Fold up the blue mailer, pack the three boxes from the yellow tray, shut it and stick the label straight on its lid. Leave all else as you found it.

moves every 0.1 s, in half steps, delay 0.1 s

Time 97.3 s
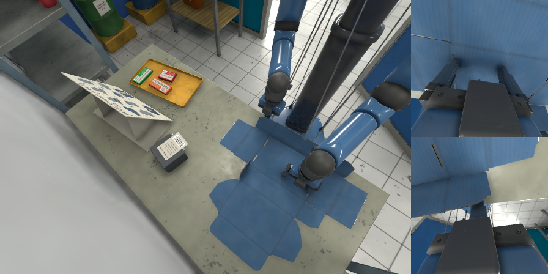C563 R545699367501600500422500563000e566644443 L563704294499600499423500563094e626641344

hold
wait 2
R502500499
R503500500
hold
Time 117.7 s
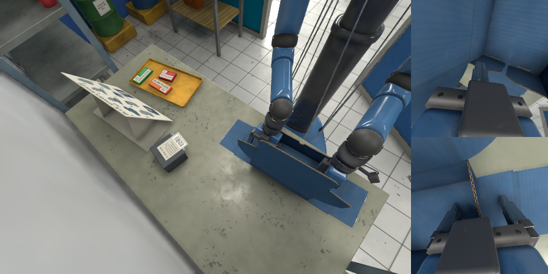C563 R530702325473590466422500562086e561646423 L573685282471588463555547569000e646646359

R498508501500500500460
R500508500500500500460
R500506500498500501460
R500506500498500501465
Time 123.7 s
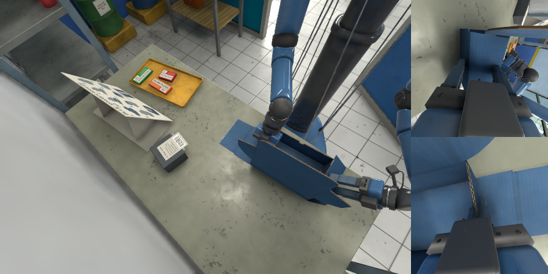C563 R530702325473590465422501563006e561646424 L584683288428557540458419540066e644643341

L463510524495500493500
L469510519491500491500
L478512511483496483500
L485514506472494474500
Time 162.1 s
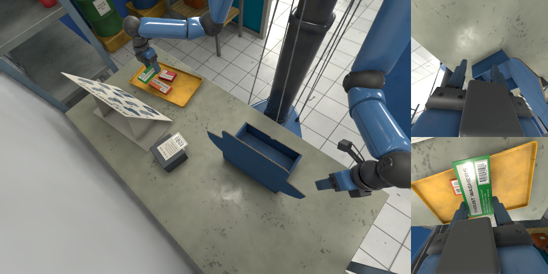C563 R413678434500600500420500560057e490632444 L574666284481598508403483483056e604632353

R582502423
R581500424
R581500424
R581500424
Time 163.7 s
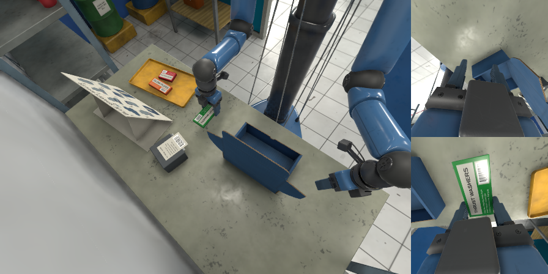C563 R485679367499600500422499562057e519638438 L574666284481598508403483483056e604632353

R582498423
R581498424
R580500422
R581500421499502498500
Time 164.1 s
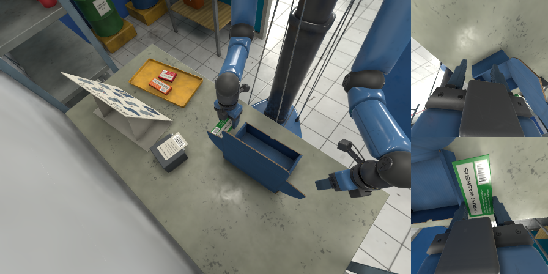C563 R502679350499600500422499562057e519636428 L574666284481598508403483483056e604632353

R581498421
R582498423
R582498423
R581498424
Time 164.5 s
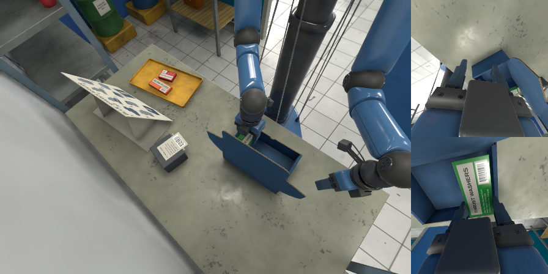C563 R520679333499600500422499563057e522632414 L574666284481598508403483483056e604632353

R578498426499502498500
R572502432
R553516450
R533534470
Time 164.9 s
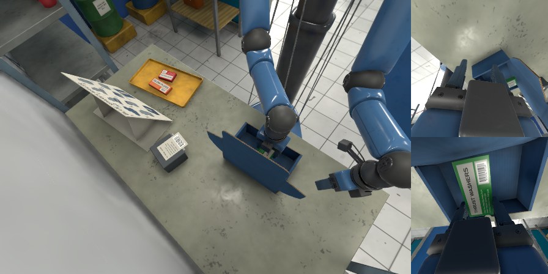C563 R537679318500600500423500564057e528624399 L574666284481598508403482483056e604632353

R512564486
R502586496
R498580501
R498560501
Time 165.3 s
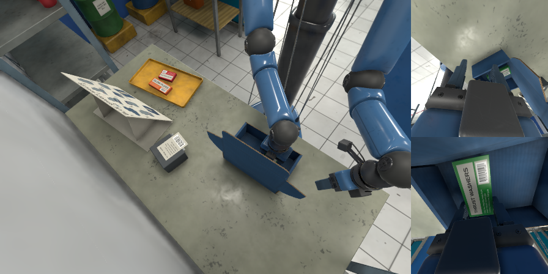C563 R539694315500600500423500564057e530620393 L574666284481598508403482483056e604632353

R500542500
R500528500498500501504
hold
R498502501
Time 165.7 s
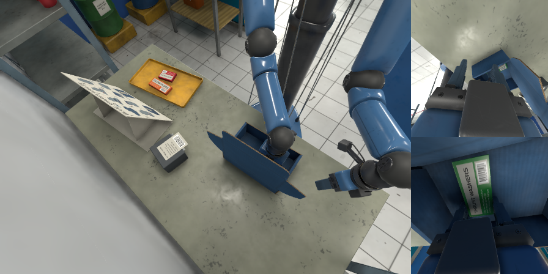C563 R539703315500600500423500564057e530618391 L574666284481598508403482483056e604632353

hold
hold
hold
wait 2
R502484499
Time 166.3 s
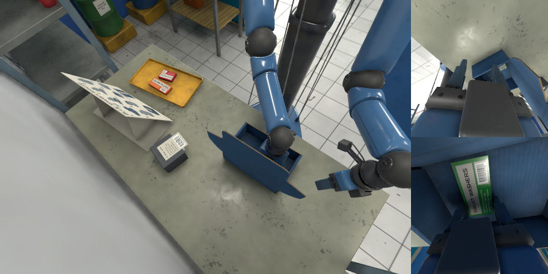C563 R539703315500600499423500564061e530618391 L574666284481598508403482483056e604632353

R500462500
R501434502
R500412503500500500506
R496410505502502499500
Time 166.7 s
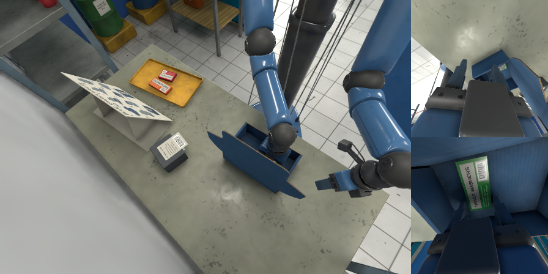C563 R539695315500600499423500564061e530621393 L574666284481598509403482483056e604632353

R486424512502506499500
R465454530500512500500
R442482550500520500500
R425496567503528500500
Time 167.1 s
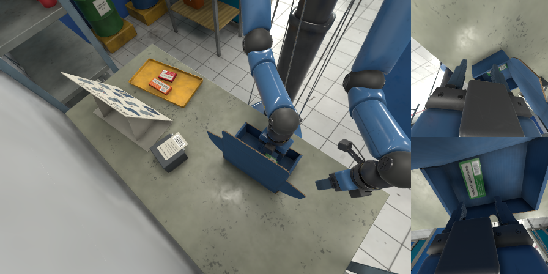C563 R536679318500600499426501567067e528624399 L574666284481598509403482483056e604632353

R418498575503530500500
R415500574500530500500
R415502574500532500500
R417502573501532502500
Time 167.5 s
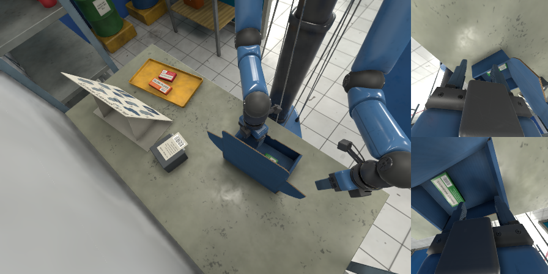C563 R518678334500600499442501582067e522632413 L574666284481598508403482483056e604632353

R417500573501530502500
R415500574501530502500
R416500576501532502500
R417500573500532500500
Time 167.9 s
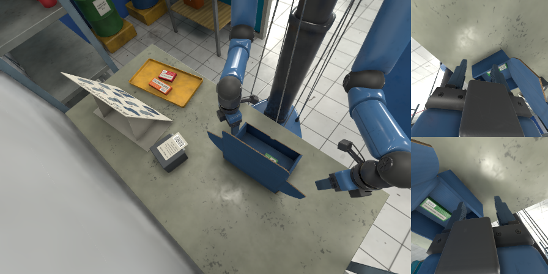C563 R500678350500600499464501593067e519636426 L574666284481598508403482483056e604632353

R417500573500530500500
R415502574503530500500
R415502574503532500500
R414500573501532502500
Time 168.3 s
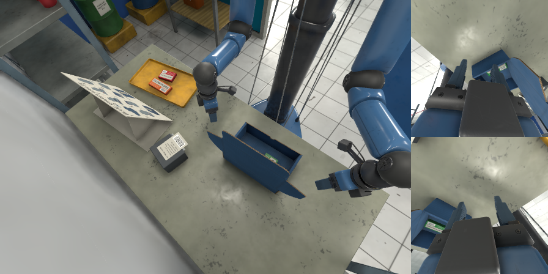C563 R481678367500600499487501599067e518637436 L574666284481598508403482483056e604632353

R415500574501530502500
R415500574501530502500
R415500574501532502500
R414500573501532502500
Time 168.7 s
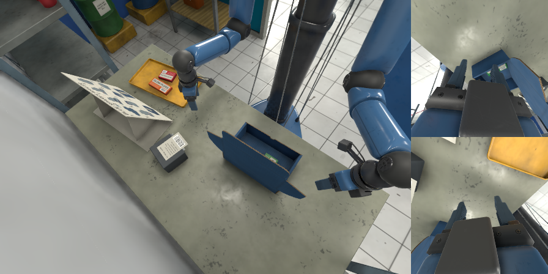C563 R463678383500600499511501599067e516638440 L574666284481598508403482483056e604632353

R414500573501530502500
R412500574501530502500
R412500574501530502500
R414500573501530502500
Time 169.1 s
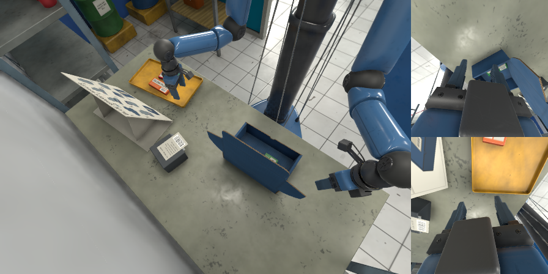C563 R444679399500600499534501594067e511637440 L574666284481598508403482483056e604632353

R415500574501530502500
R415506574501530502500
R416518571500526500500
R428538561502516499500
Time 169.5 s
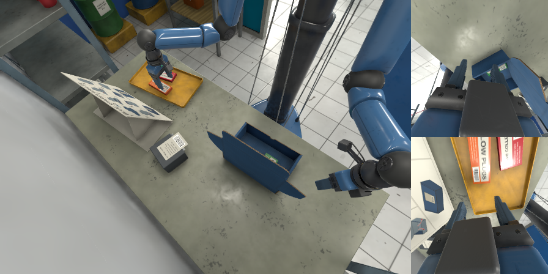C563 R426679416500600499555501584067e501635440 L574666284481598508403482483056e604632353

R443554547503508500500
R461546532
R478528518
R492512506
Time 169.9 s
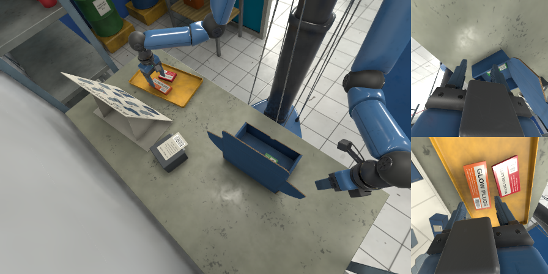C563 R414689427500600500562500579067e492632441 L574666284481598508403482483056e604632353

R497502500
hold
hold
R498510501
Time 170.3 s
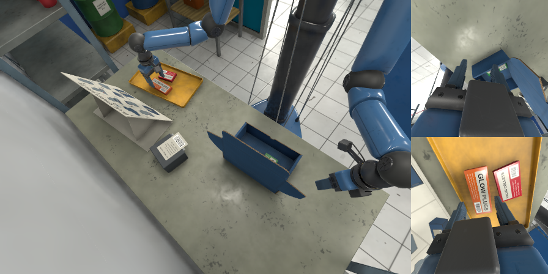C563 R412690427500600500562500579067e491632441 L574666284481598508403482483056e604632353

R497522502
R497532502
R497540502498498501500
R498538501
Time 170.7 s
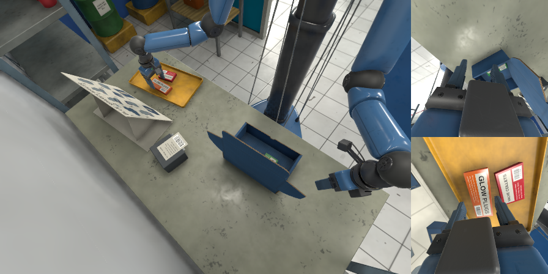C563 R412695428500600500561500579067e490632441 L574666284481598508403482483056e604632353

R501532502500500500500
R501524502
R500518500500500500497
R500508500
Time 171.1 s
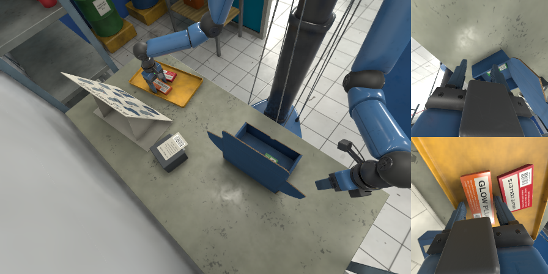C563 R412702428500600500561500579067e490632441 L574666284481598508403482483056e604632353

R502502503
hold
R501498502500500500497
hold
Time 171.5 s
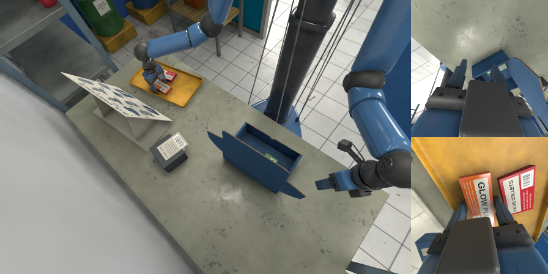C563 R412703428500600500561500579064e490632441 L574666284481598508403482483056e604632353

R500500500500500500497
hold
R500500500500500500497
hold
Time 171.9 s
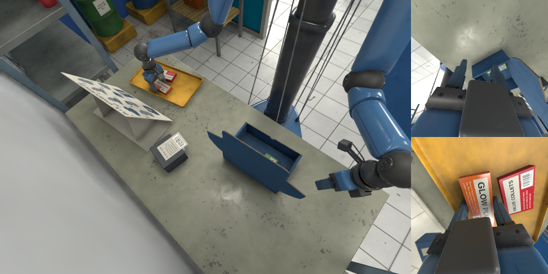C563 R412703428500600500561500579058e490632441 L574666284481598508403482483056e604632353

R500500500500500500497
hold
R500496500500500500497
R500484500
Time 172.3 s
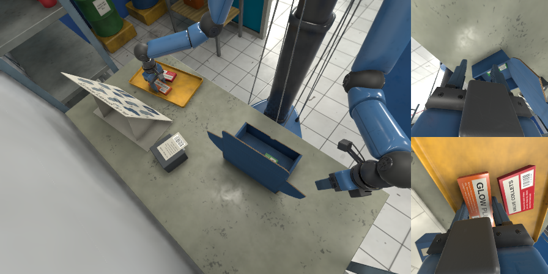C563 R412703428500600500561500579053e490632441 L574666284481598508403482483056e604632353

R500466500
R502436499
R505410497
R519406482500492500500
